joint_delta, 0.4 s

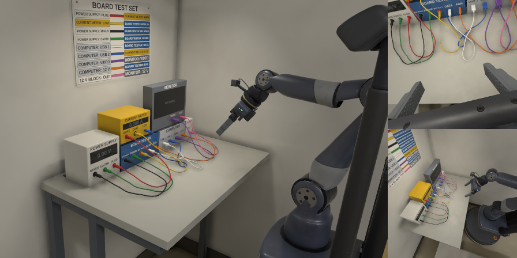R joints 10 -15 105 15 57 -26, 398 -9 209, 59 12 -80, 20 -98 0, 108. Torso joints 275. Base. Camera -85 1008 569, 49 -81 -32, -85 -53 6

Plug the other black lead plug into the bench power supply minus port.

R505500499500504494500 B500500500
